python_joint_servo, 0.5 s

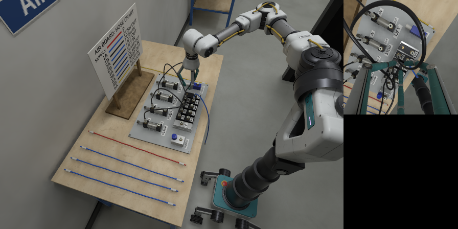R joints 77 69 -86 124 81 -85 -124, 472 -324 1024, 0 0 -100, -100 3 0, 25, tips 0 -21 200, 15 9 200, -15 9 200. Torso joints 497. Base. Camera 330 417 1841, 18 -53 -83, -95 -31 -1
arm.servo_j([1.340, 1.205, -1.505, 2.157, 1.408, -1.492, -2.160])
arm.gripper.move(0.025)
arm.move_thumb(0.000, -0.021, 0.200)
arm.move_index(0.015, 0.009, 0.200)
arm.move_middle(-0.015, 0.009, 0.200)
torso.move(0.497)
base.move(0.000, 0.000, 0.000)

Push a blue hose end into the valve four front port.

arm.servo_j([1.552, 1.222, -1.396, 2.207, 1.652, -1.703, -1.947])
arm.gripper.move(0.035)
arm.move_thumb(0.000, -0.024, 0.200)
arm.move_index(0.021, 0.012, 0.200)
arm.move_middle(-0.021, 0.012, 0.200)
torso.move(0.496)
